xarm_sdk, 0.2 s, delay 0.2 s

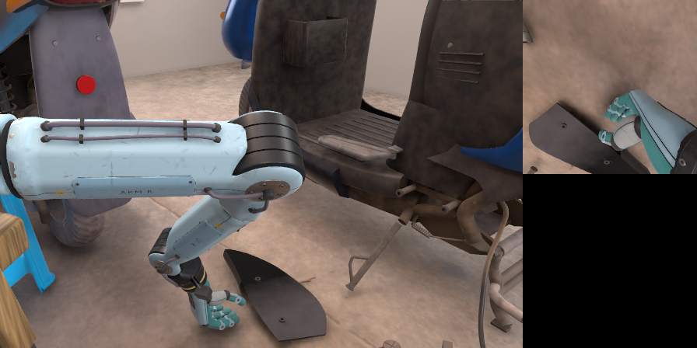R 690 -361 43, 56 -68 -48, -30 37 -88, 25, tips 15 27 125, 21 67 126, 4 67 126, -12 68 121, -27 69 109. Camera -88 -545 744, 90 14 -41, 15 -99 -1
arm.set_servo_cartesian([690.4, -360.7, 42.8, -118.4, -0.1, -140.6])
arm.set_gripper_position(220)
arm.move_thumb(15.0, 26.8, 124.6)
arm.move_index(20.7, 66.6, 125.7)
arm.move_middle(4.4, 66.6, 125.6)
arm.move_ring(-12.5, 67.6, 121.4)
arm.move_little(-27.0, 69.1, 108.8)

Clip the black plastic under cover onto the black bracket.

arm.set_servo_cartesian([727.9, -404.5, 39.7, -118.3, -0.1, -140.6])
arm.set_gripper_position(219)
arm.move_thumb(15.0, 27.3, 124.8)
arm.move_index(20.8, 66.6, 125.7)
arm.move_middle(4.4, 66.6, 125.7)
arm.move_ring(-12.5, 68.2, 121.4)
arm.move_little(-27.1, 68.9, 108.8)
